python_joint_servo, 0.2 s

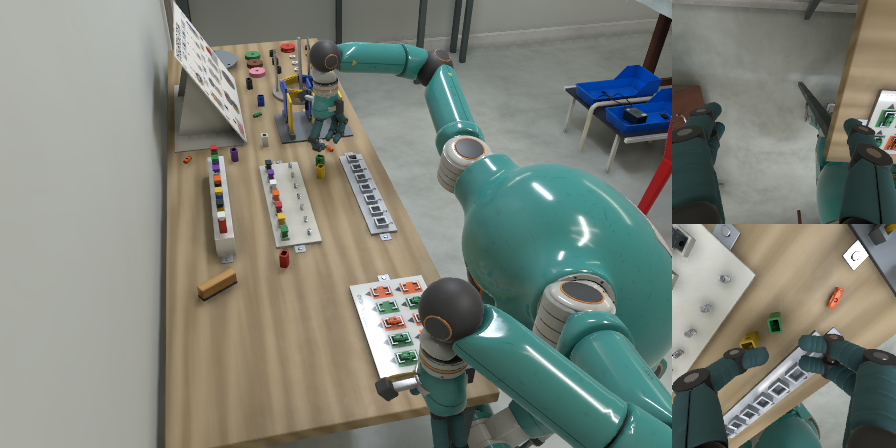R joints 126 128 -72 111 -70 104 -30, 369 -496 864, -1 -1 -100, -70 -72 1, 28, tips 0 -24 130, 12 22 131, -12 22 131. L joints 135 110 -64 119 -60 112 -44, 388 361 915, -1 0 -100, 0 -100 0, 126, tips 0 75 145, 12 -74 147, -12 -74 147. Torso joints 230. Base. Camera 608 800 1640, -16 -77 -61, -98 20 0
right.servo_j([2.190, 2.226, -1.265, 1.938, -1.217, 1.812, -0.531])
right.gripper.move(0.028)
right.move_thumb(0.000, -0.024, 0.130)
right.move_index(0.012, 0.022, 0.131)
right.move_middle(-0.012, 0.022, 0.131)
left.servo_j([2.356, 1.924, -1.122, 2.069, -1.053, 1.947, -0.772])
left.gripper.move(0.126)
left.move_thumb(0.000, 0.075, 0.145)
left.move_index(0.012, -0.074, 0.147)
left.move_middle(-0.012, -0.074, 0.147)
torso.move(0.230)
base.move(0.000, 0.000, 0.000)

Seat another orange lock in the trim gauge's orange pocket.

right.servo_j([2.182, 2.295, -1.361, 1.839, -1.280, 1.764, -0.719])
right.move_thumb(0.000, -0.023, 0.130)
left.servo_j([2.356, 1.923, -1.121, 2.069, -1.054, 1.948, -0.771])
